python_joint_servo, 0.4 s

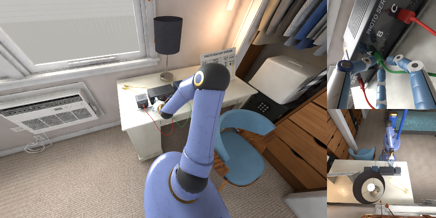R joints 36 29 36 137 10 -38 155, 580 -12 53, 83 2 -55, -55 -3 -83, 24, tips 0 -20 146, 17 10 147, -17 10 146. Torso joints 408. Base. Camera 14 125 655, 63 -22 -75, -33 -95 0
arm.servo_j([0.624, 0.507, 0.634, 2.388, 0.167, -0.662, 2.710])
arm.gripper.move(0.024)
arm.move_thumb(0.000, -0.020, 0.146)
arm.move_index(0.017, 0.010, 0.147)
arm.move_middle(-0.017, 0.010, 0.146)
torso.move(0.408)
base.move(0.000, 0.000, 0.000)

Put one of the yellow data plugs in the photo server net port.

arm.servo_j([0.867, 0.286, 0.868, 2.448, 0.169, -0.497, 2.766])
arm.gripper.move(0.026)
arm.move_thumb(0.000, -0.021, 0.147)
arm.move_index(0.018, 0.010, 0.147)
arm.move_middle(-0.018, 0.011, 0.146)
